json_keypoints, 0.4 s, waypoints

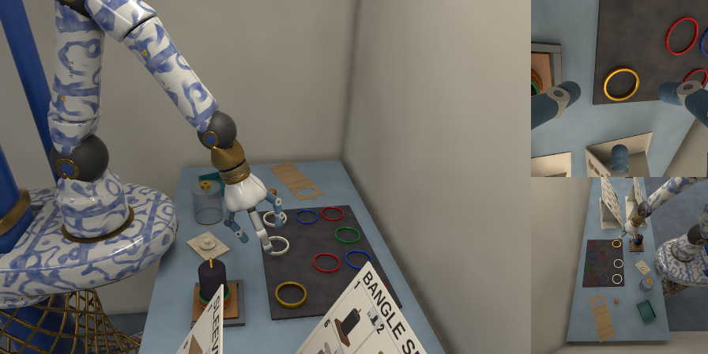R 438 -106 155, 32 -9 -94, 88 -35 33, 77, tips 0 -47 147, 40 23 147, -40 23 147. Base. Camera 395 -754 673, 7 86 -50, 100 -9 -2
{"arm": {"points": [399.7, -95.1, 267.8, 396.0, -88.7, 138.6, 480.7, -122.5, 170.7], "thumb": [0.0, -46.6, 146.7], "index": [39.9, 23.1, 146.6], "middle": [-40.0, 23.4, 146.7]}, "base": [0.0, 0.0, 0.000]}

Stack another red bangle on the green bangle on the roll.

{"arm": {"points": [570.5, -51.0, 215.1, 535.7, -35.3, 91.3, 626.8, -69.1, 99.8], "thumb": [0.0, -45.9, 146.7], "index": [40.2, 23.4, 146.6], "middle": [-40.9, 23.3, 146.7]}, "base": [0.0, -0.1, 0.000]}
